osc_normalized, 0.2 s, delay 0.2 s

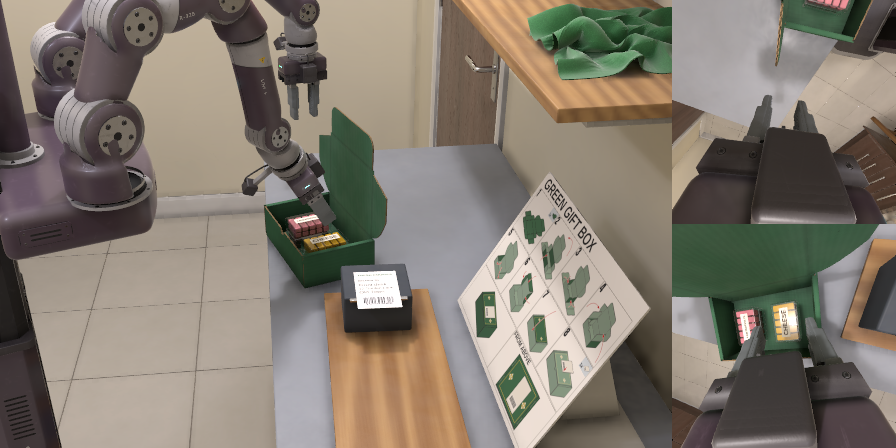R 463 -58 1003, 48 16 -86, 3 -99 -16, 60. L 542 216 1091, -1 -1 -100, -100 1 1, 34. Base. Camera -74 -1398 1768, 34 80 -49, 92 -40 -2

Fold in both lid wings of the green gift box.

[0.099, -0.315, 0.075, -0.172, -0.052, 0.506, -0.14, 0.021, -0.078, -0.019, 0.006, -0.047, 0.000, 0.28, 0.000, 0.000, 0.000]
